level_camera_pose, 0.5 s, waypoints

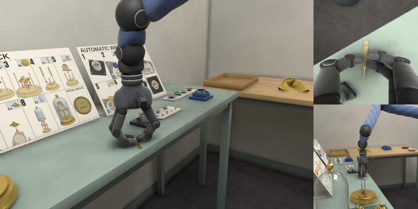R -69 312 658, 1 100 -1, -93 0 -37, 2, tips 0 -14 158, 15 11 160, -15 11 159. Base. Camera 314, -1 29 96, 100 2 0
R483578414501600499407500463002t500500500i500500500m500500500 B500500500

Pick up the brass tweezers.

R491578408500600499407500462000t500501500i500498500m500499500
